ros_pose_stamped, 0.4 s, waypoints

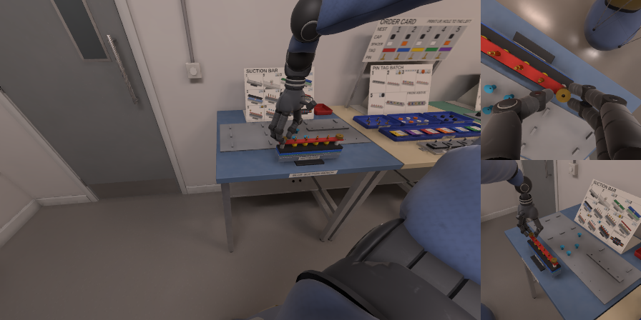R 532 -454 108, 0 0 -100, -12 99 0, 25, tips 0 -25 176, 15 23 178, -15 23 178. Base. Camera 129 -47 430, 69 -36 -63, -47 -88 0
pose: {position: {x: 0.5324, y: -0.4543, z: 0.1077}, orientation: {x: 0.061, y: -0.998, z: 0.001, w: 0.001}}
gripper: {position: 0.0255}
thumb: {thumb_x: 0.0000, thumb_y: -0.0247, thumb_z: 0.1762}
index: {index_x: 0.0152, index_y: 0.0234, index_z: 0.1776}
middle: {middle_x: -0.0152, middle_y: 0.0231, middle_z: 0.1777}
base: {forward: 0.0000, left: 0.0000, turn_left: 0.000}

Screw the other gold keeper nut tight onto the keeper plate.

pose: {position: {x: 0.5348, y: -0.4530, z: 0.1077}, orientation: {x: 0.434, y: -0.901, z: 0.000, w: 0.002}}
gripper: {position: 0.0252}
thumb: {thumb_x: 0.0000, thumb_y: -0.0249, thumb_z: 0.1762}
index: {index_x: 0.0152, index_y: 0.0227, index_z: 0.1774}
middle: {middle_x: -0.0152, middle_y: 0.0230, middle_z: 0.1776}
